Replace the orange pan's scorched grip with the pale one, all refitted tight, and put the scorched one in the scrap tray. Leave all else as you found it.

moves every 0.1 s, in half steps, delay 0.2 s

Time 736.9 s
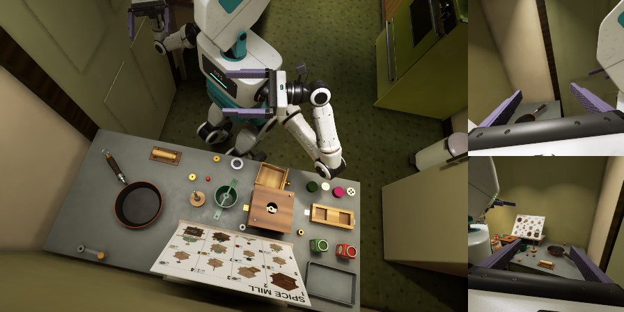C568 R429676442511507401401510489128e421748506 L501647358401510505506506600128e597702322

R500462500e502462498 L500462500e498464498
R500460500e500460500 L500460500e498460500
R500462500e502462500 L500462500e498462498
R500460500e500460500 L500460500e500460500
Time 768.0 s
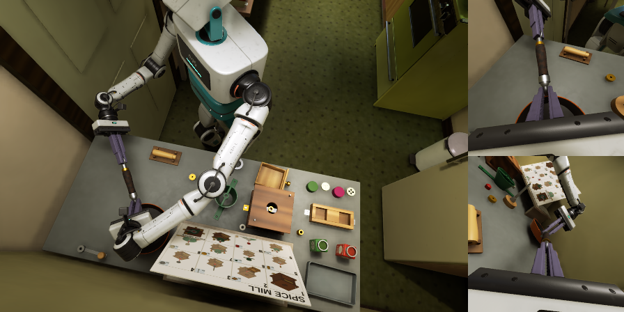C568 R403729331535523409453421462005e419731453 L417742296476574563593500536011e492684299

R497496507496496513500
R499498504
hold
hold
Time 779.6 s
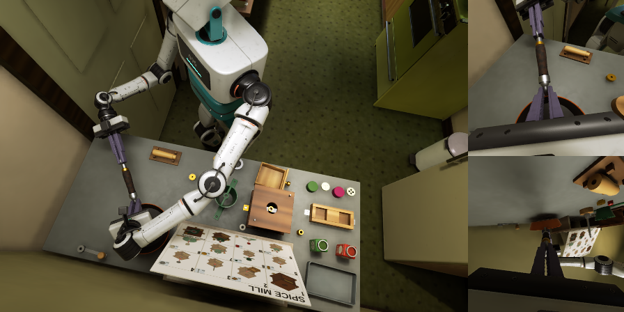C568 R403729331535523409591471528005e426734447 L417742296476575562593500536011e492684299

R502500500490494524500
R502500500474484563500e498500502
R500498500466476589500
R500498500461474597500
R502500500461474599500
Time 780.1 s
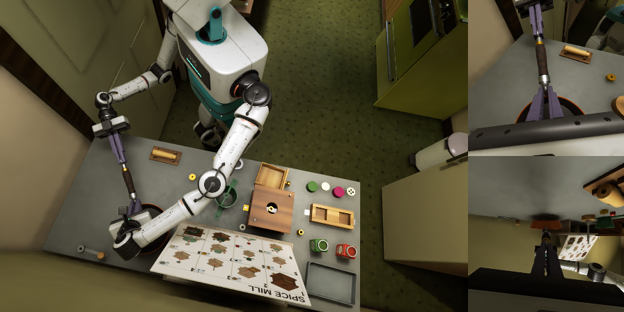C568 R403729331535523409594495535005e426734448 L417742296476575562593500537011e492684299

R502500502461474599500e495498505
R502498500461474599500
R500498500461474599500
R500498500461474599500
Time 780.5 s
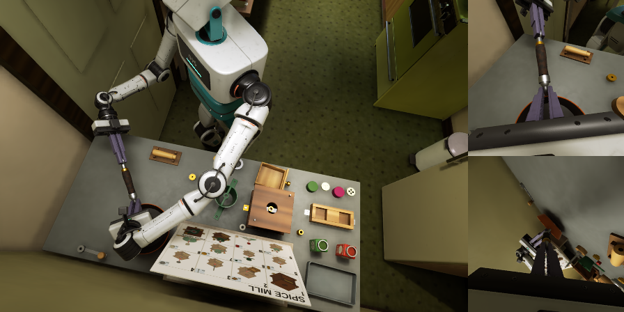C568 R403729331535523409561568541005e424733450 L417742296475574562593500537011e493684299

R500500500461474597500
R500498500461474599500e494498503
R502498500461474599500
R502498500461474599500
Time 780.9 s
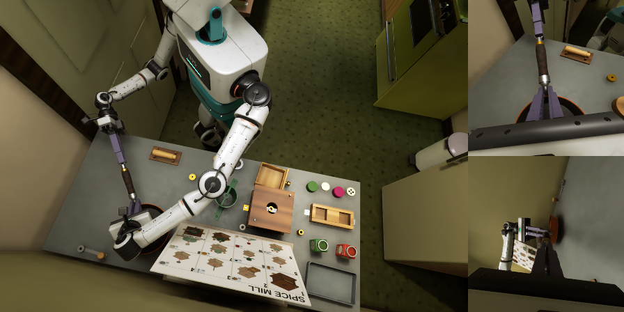C568 R403729331535523409489597520005e421733452 L417742295475574562593500537011e493684299

R500500500461474599500
R500500500461474599500e496496501
R502498500461474599500
R502498500461474599500
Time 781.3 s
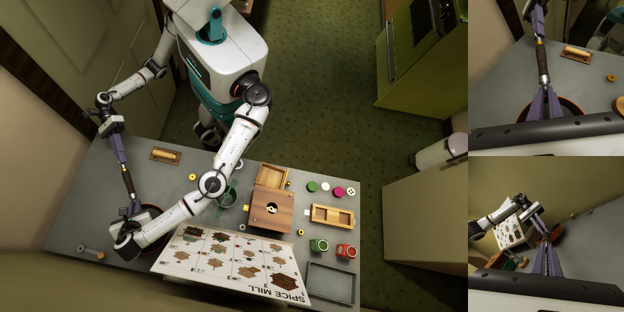C568 R403729331535522409424563486005e420732453 L417742295475574563593500537011e493684299

R502498500461476599500
R500498500463476599500e496498501
R500498500463474599500
R500500500461474599500
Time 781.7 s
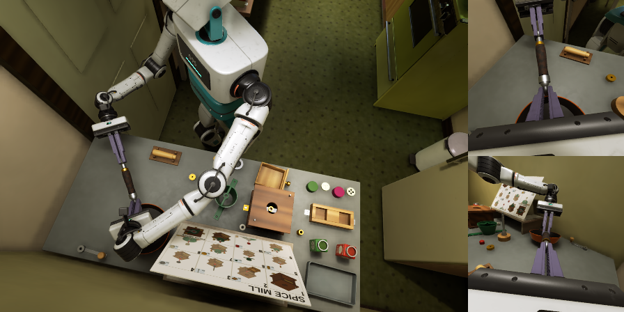C568 R403729331535522409408488462005e419732454 L417741296475574563593500537011e492684299

R502500500461476599500
R500498502467480584500
R499498504477486560500
R497498507487492534500e500502502
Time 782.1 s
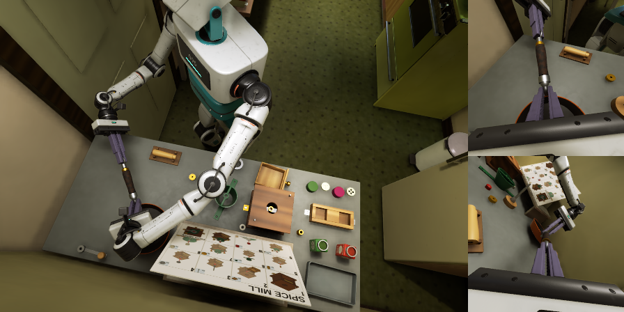C568 R403729331535522409452421462005e418731454 L417742296476574563593500536011e492684299

hold
hold
R501498504500500500500
hold
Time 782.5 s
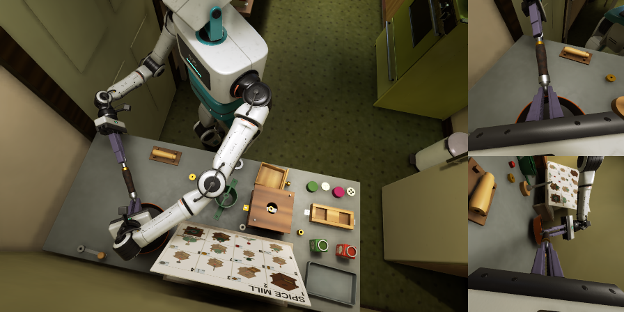C568 R402729332535523409481407469005e418731455 L417742296476574563593500536011e492684299

hold
R498498502500500498540
R498498502500500498540
R498498502502500500540
R501498504500500500540
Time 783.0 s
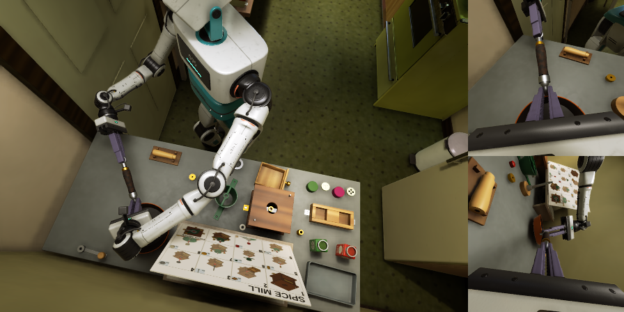C568 R403728332535523409481407469005e418731455 L417742296476574563593500536011e492684299

R500500502500500500526
hold
R500500500510506476500
R500500502524516437500
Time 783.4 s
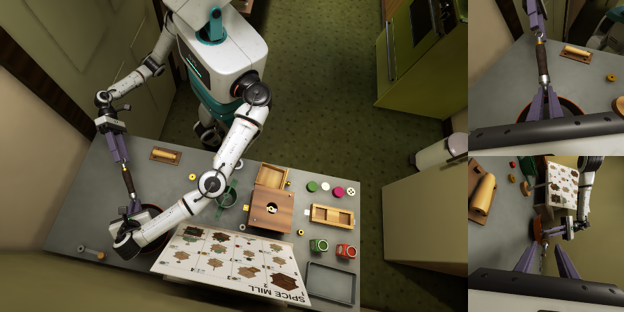C568 R402728332535523409481407469046e418731455 L417742296476575562593500537011e492684299

R500500500534522411500
R500500500539524401500e507502495
R500500500539526401500
R500500500539526401500
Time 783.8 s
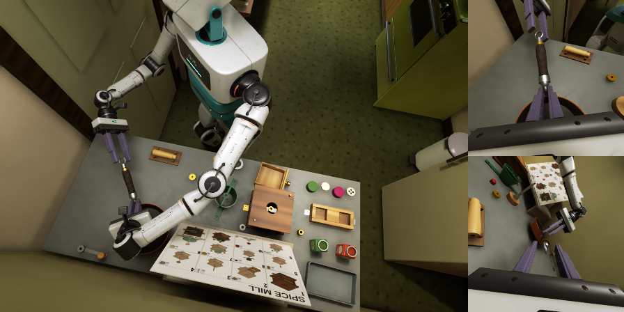C568 R402728332535523409444428460046e418731455 L417742296476575562593500537011e493684299

R502500500539524401500
R502500500539524401500e507504493
R500498500539526403500
R500500502539526403500
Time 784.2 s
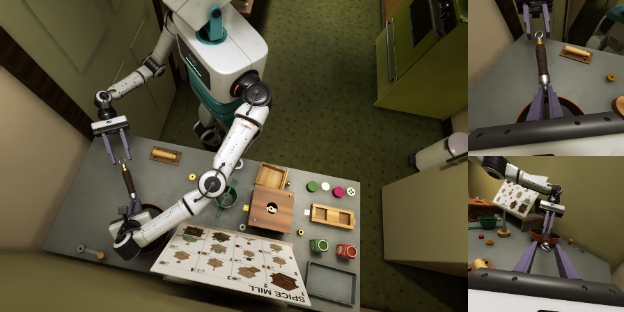C568 R402728332536523409407500463046e418731454 L417742296476575562593500537011e492684299

R500500502539526401500e507504495
R500500500539524401500
R502500500539524401500
R500498500539526403500
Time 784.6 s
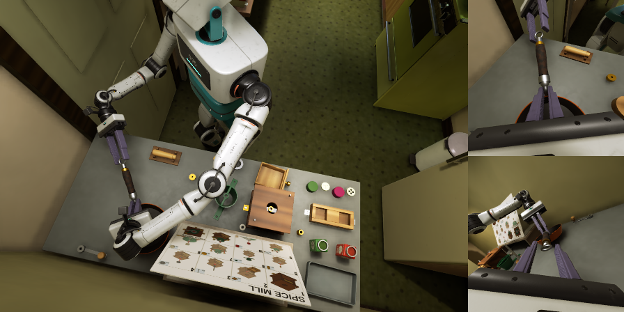C568 R402728332535523409431572491046e420732453 L417742296476575562593500537011e492684299

R500500500539526403500e509504492
R500500500539524401500
R502500500539524401500
R500498502539524403500
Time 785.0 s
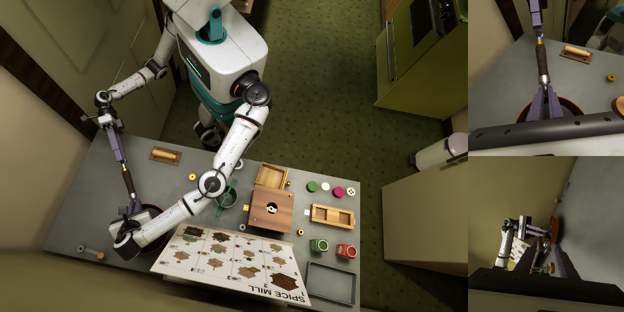C568 R402728332535523409500597524046e421733452 L417742296476575562593500537011e492684299

R500498502539526401500e511504492
R500500500541526400500
R502500500539524401500
R500500500539524403500e511504490
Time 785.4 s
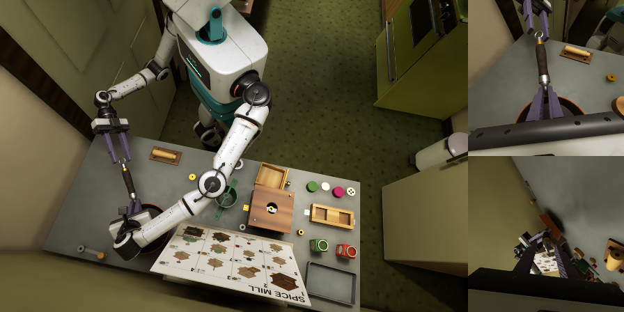C568 R402728332536523409562567541046e423733451 L417742296476575562593500537011e492684299

R502500498533522416500
R503500493523514442500
R501502496513508468500
R502500498506504487500
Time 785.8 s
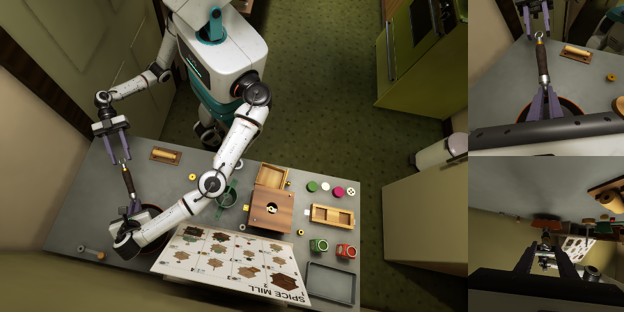C568 R402728332535523409593487533046e425734449 L417742296476575562593500537011e492684299

hold
hold
R500500500498500502460
R500500502500500500460
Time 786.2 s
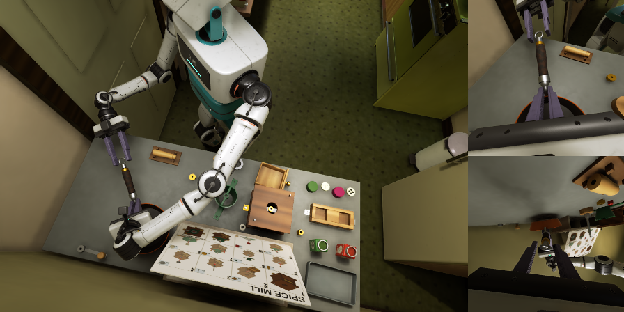C568 R403729331535523409591471528046e425734448 L417742296476575562593500537011e492684299

R500498502500500500460
R500498500
R502498500500498500469
hold
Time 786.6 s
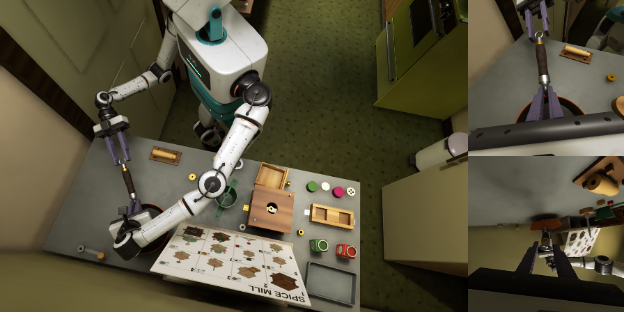C568 R403729331535523409592472528031e425734448 L417742296476575562593500536011e492684299

R502500500491494522500
R502500502476484563500
R500500500464476589500e493498505
R500500500461474597500
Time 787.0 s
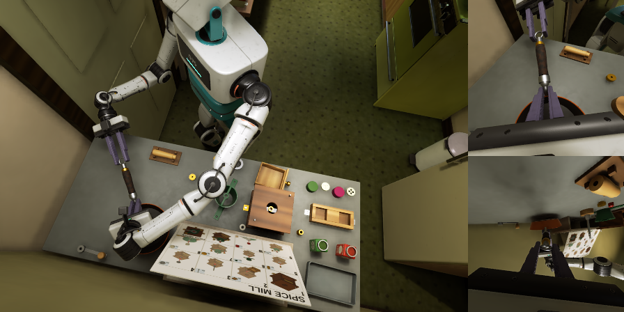C568 R403728331535523409593478531030e425734448 L417742296476574562593500537011e492684299

R502498500461474599500
R502498502461474599500
R500498500461474599500e495496505
R500500500461474599500
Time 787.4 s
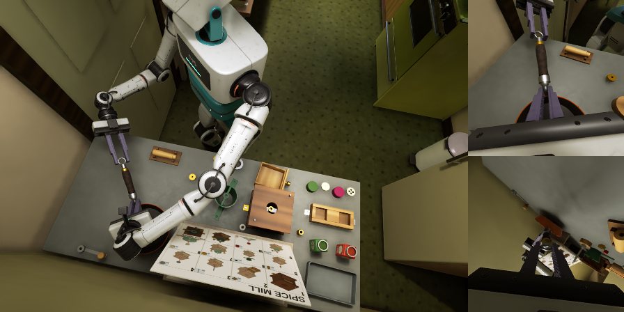C568 R403729331535523409574552542030e423733450 L417742296475574562593500537011e493684299

R500500500461474599500
R500500502461474599500
R500498500461474599500e494498503
R500498500461474599500
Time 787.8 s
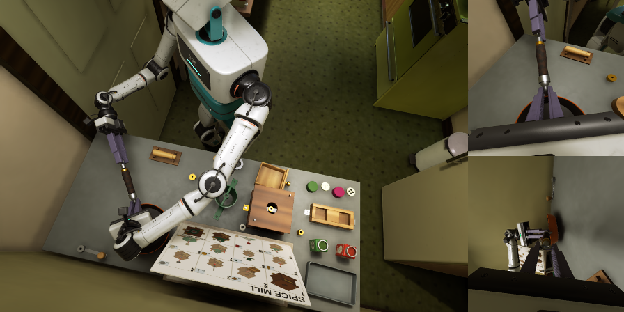C568 R403729331535523409508596527030e421733452 L417742296475574562593500537011e493684299

R500498500461476599500
R502500500461476599500
R500498500461476599500
R500498500461476599500e496498501
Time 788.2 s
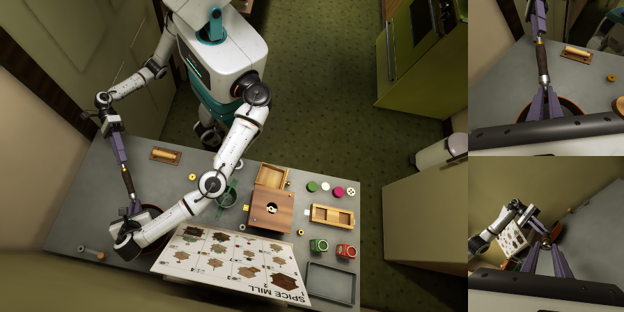C568 R403729331535522409437577494030e420732453 L417742296475574562593500537011e493684299

R500498500461474599500
R500498500461476599500
R502498500461476599500
R502498500461476599500e498498498
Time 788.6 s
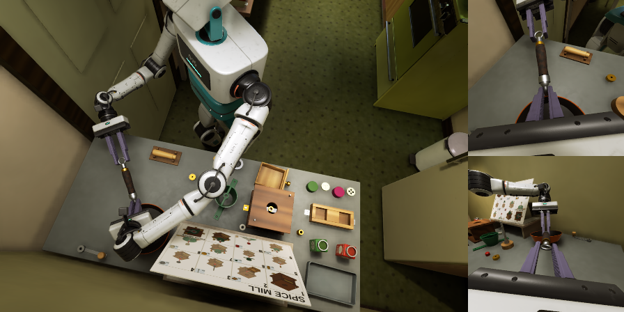C568 R403729331536523409407508465030e419732454 L417741296475574563593500537011e492684299

R500498498461474599500
R500498500461474597500
R500498502467478584500
R499498506477486558500
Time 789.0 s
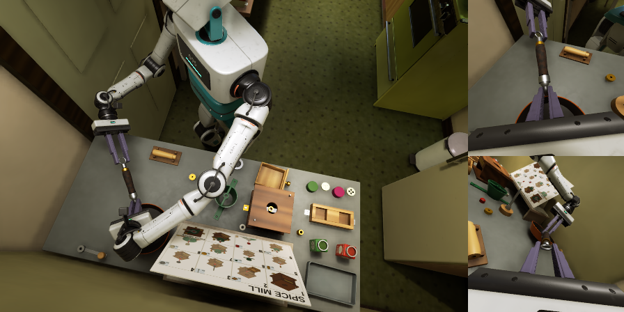C568 R403729331535523409437434459030e418731454 L417742296476574563593500536011e492684299

R499498508487492532500
R501498504494496513500
hold
hold
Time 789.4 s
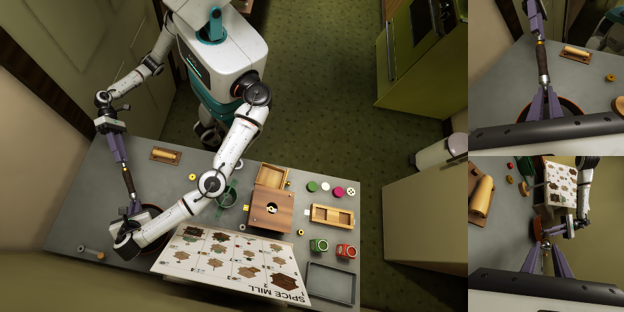C568 R402728332535523409478408468030e417731456 L417742296476574563593500536011e492684299

hold
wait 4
R498496512e505504505
R492492526500500498500
R484492537507502493500
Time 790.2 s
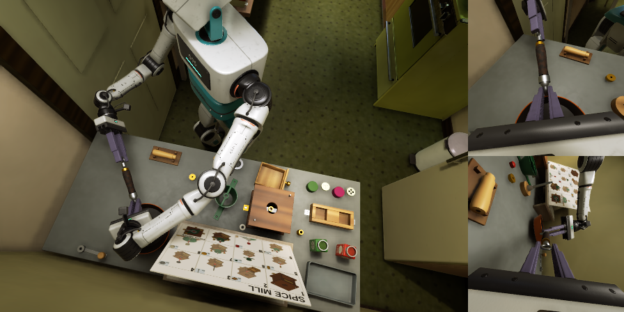C568 R402728332535523409481407469030e417730456 L417742296476574563593500536011e492684299

R476498540518506487500
R477506530534512472500
R478514516550520459500
R477520510558526456500e461466484
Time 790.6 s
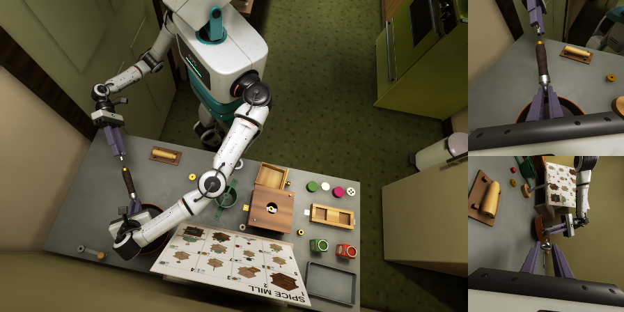C568 R399727339535527410475410463030e415730461 L417742296476575562593500537011e492684299

R476522512558530456500
R476520512556536458500
R476518512554542461500
R476518512555546463500
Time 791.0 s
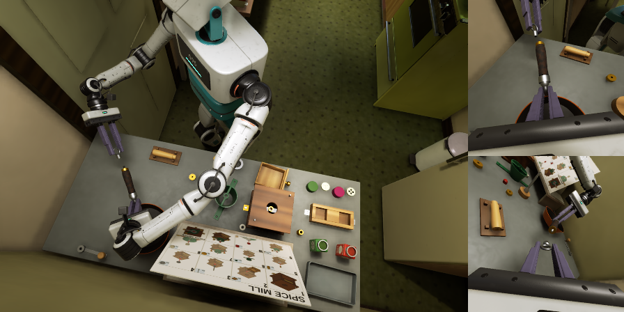C568 R394731342532551420442444441030e407723458 L417742296476574562593500537011e492684299

R476518514553548467500e479468457
R476516514552552471500e484470454
R476516514550556474500e488466453
R476514514549558478500e490464453
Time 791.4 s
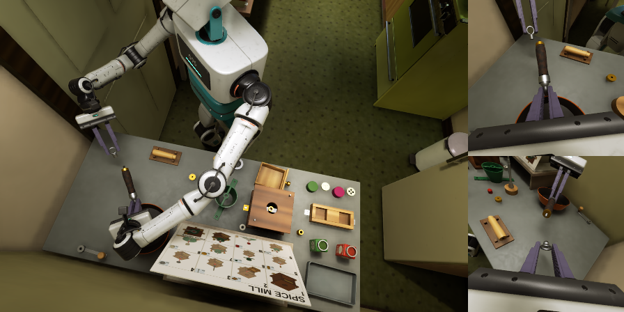C568 R388735345525574437413487452030e401715451 L417742296476575562593500537011e493684299

R476516514548560482500e494466450
R476514514544562487500
R476512514543564491500
R474512516542566495500
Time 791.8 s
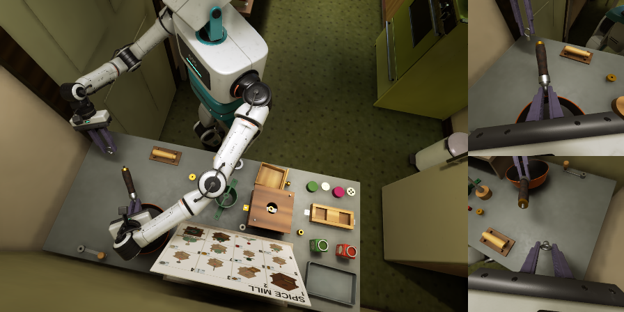C568 R383739348516590459401515494030e398707440 L417742296476575562593500537011e493684299

R474512516540568500500e502456451
R476518516537568504500e504456453
R478526514534560509500e507458458
R487544508521538507500e508482476
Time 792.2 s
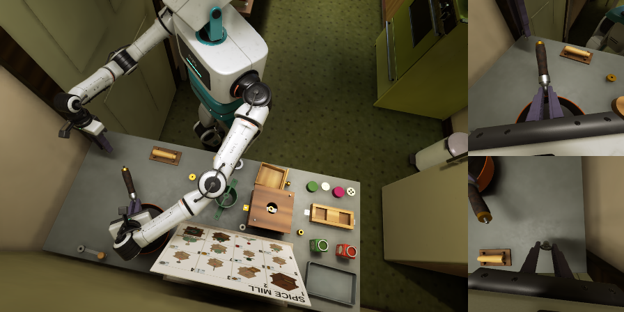C568 R377742352506599485413513547030e399699429 L417742296476574562593500537011e493684299

R494556503507516503500e509510494
R498550502
R500536500
R500524500
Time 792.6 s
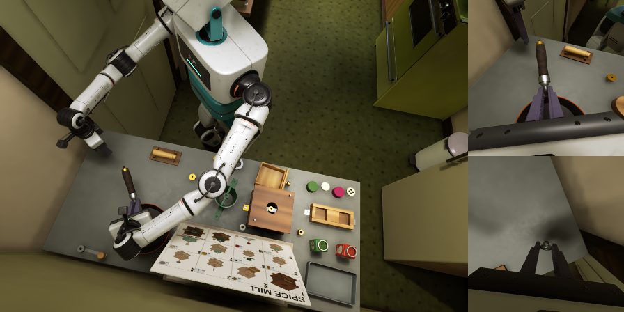C568 R374751354500600501431500573030e401694423 L417742296476574562593500537011e493684299

R502516500
hold
hold
hold
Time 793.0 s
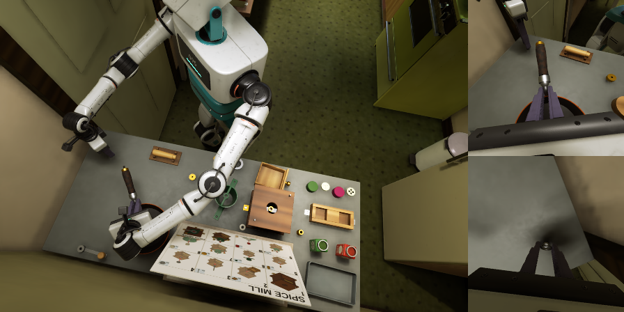C568 R374757354500600500431500573030e401697423 L417742296476575562593500537011e492684299

R500498502500500500516
hold
R500498500
hold
hold
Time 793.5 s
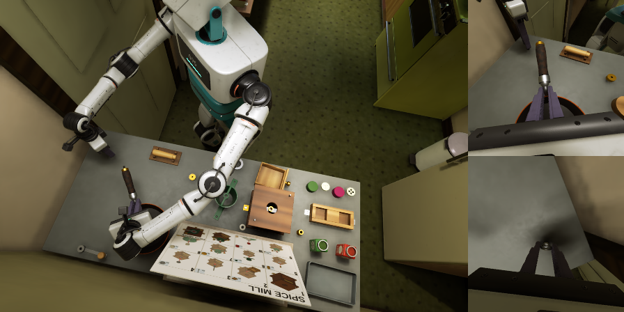C568 R374757354500600500431500572030e401697424 L417742296476575562593500537011e492684299

hold
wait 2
R500488500
R500472500
R502448500498500500500
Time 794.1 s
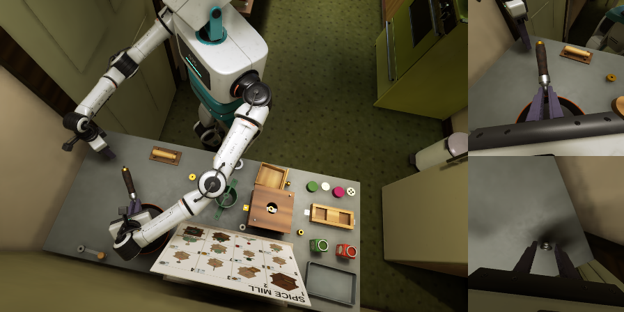C568 R374757354500600500431500572046e401697424 L417742296476574562593500537011e492684299

R508432497493500497500
R520440487476498490500
R533460478459498482500
R537474476450498480500
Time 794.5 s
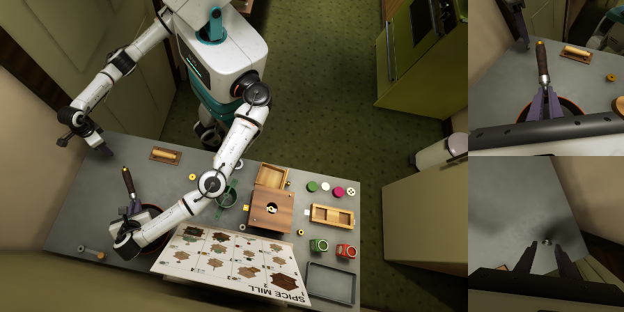C568 R375747353501600498431502572046e399694425 L417742296476574562593500537011e492684299

R538478474448496480500e507568566
R540480473446496480500e518570562
R539478476446498480500e526568559
R537476478448498480500
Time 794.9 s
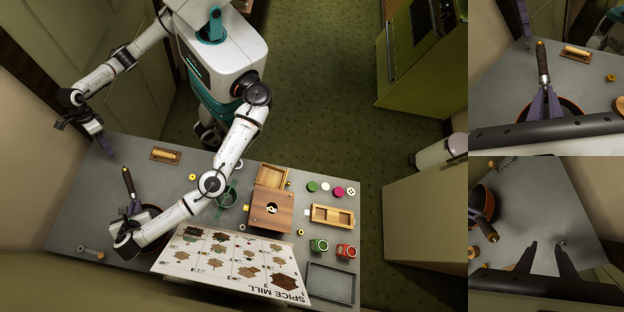C568 R382740348514592464432536564046e398705438 L417742296476575562593500537011e492684299

R539476477448496482500
R537474478446496482500
R537472478446498482500
R537472478446498482500
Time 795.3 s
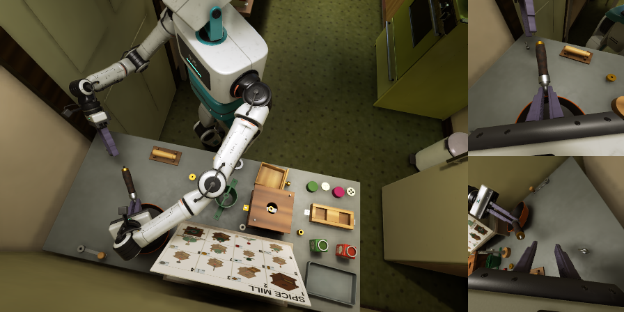C568 R391735343527568431438566542046e404719450 L417742296476575562593500537011e492684299

R537474476450498482500
R533488464466500487500e556534483
R529500453481502493500
R522506458491500497500
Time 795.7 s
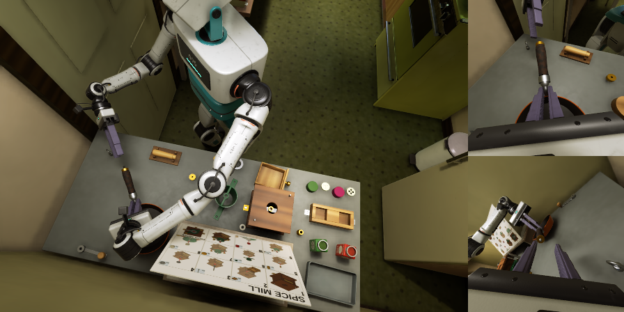C568 R399729338535532412448585510046e417731455 L417742296476574562593500537011e492684299

R514506471
R506502485
R503502495
hold
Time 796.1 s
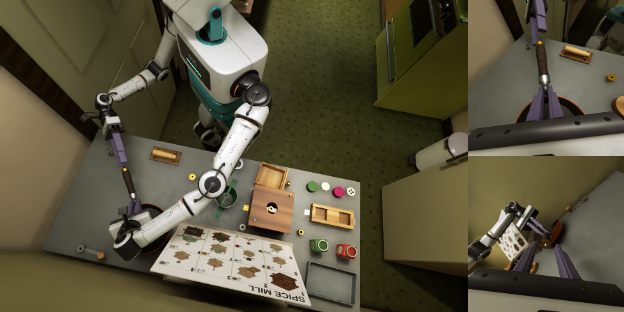C568 R403729329536522409451587502046e422733449 L417742296476574562593500537011e492684299

hold
R503502493
R508504485
R509506480
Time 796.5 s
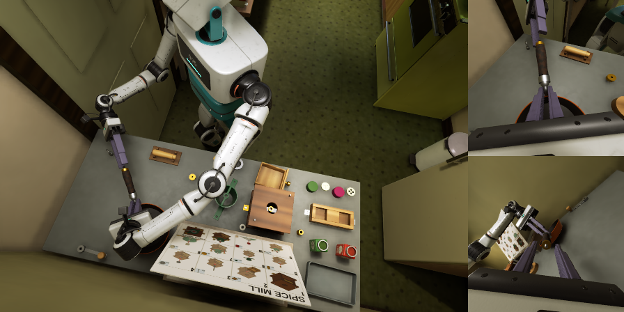C568 R404729328535523409450587502046e422733449 L417742296476574562593500537011e492684299

R507506483
R504502489
hold
hold
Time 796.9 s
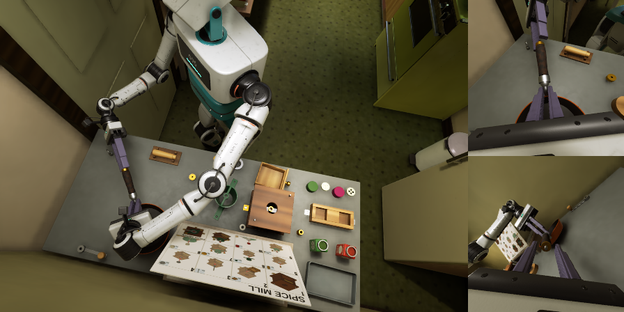C568 R405731325536523409451587502046e423732446 L417742296476574562593500537011e492684299

R500500502500500500460
R500500502500500500460
R500500500500500500460
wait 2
R500498500498500500471
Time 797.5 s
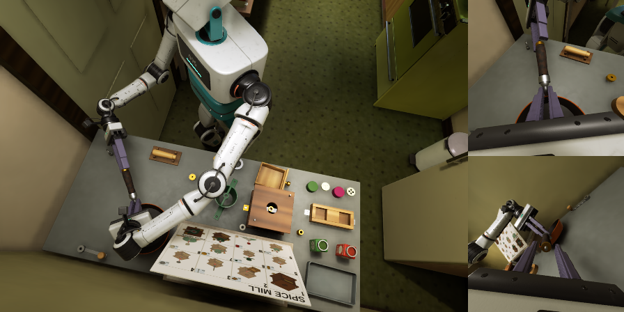C568 R405731324535523409451587502046e423732446 L417742296476574562593500537011e492684299

hold
R500500502
hold
hold
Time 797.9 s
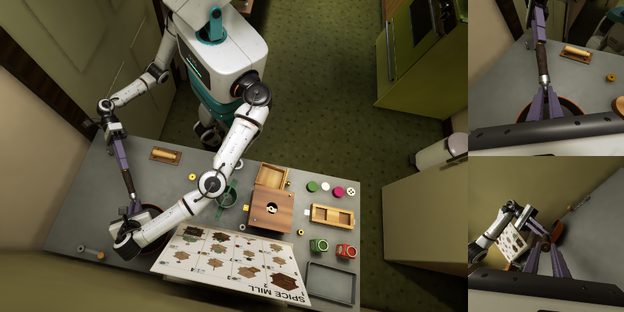C568 R405731324535522409450587502025e423732446 L417742296476574562593500537011e492684299

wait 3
R496496511
R492492524
R486490539
R481490548503500504500
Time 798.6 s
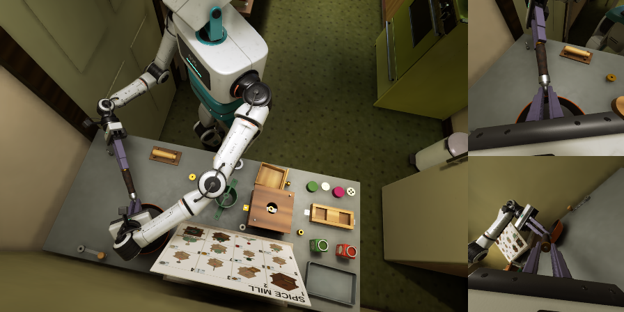C568 R405731325535522409450587502025e423732447 L417742296476574562593500537011e492684299

R483502547513496516500
R486514541523492531500
R489522534529488542500e455472511
R489528532534484547500e451464498
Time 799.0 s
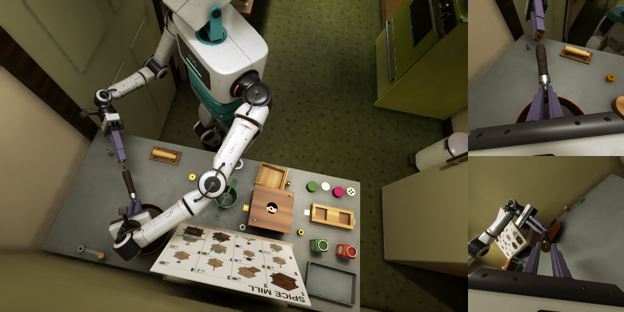C568 R402729333535525410448585504025e420732454 L417742296476574562593500537011e492684299

R489530530538480547500
R489530530540478544500
R487530532539476542500
R487526534541472540500
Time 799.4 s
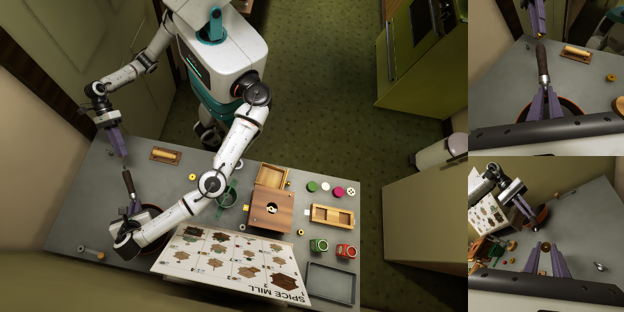C568 R399735342529560425420558515025e409724455 L417742296476574562593500537011e492684299

R487524534543470538500
R487524534542468536500
R488522536542466534500
R488522536543466529500e493456444
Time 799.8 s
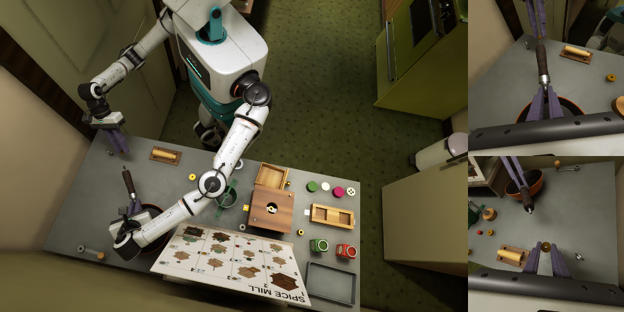C568 R396742349519587454404526510025e400713448 L417742296476574562593500537011e492684299

R489528534544468523500e499460443
R489536530540470520500e495456454
R493548519524480512500e498478476
R497556509509492505500
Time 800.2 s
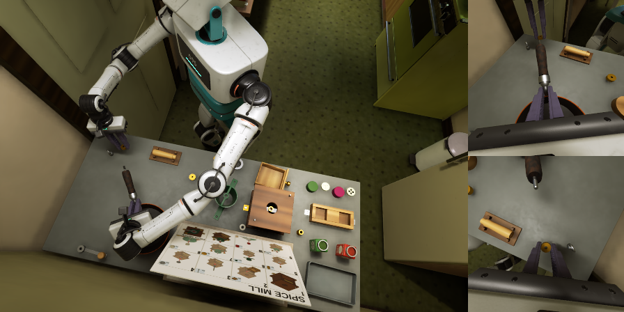C568 R393747357505599488401504490025e397702436 L417742296476574562593500537011e492684299

R501550504
R500534500
R502522500
R502514500
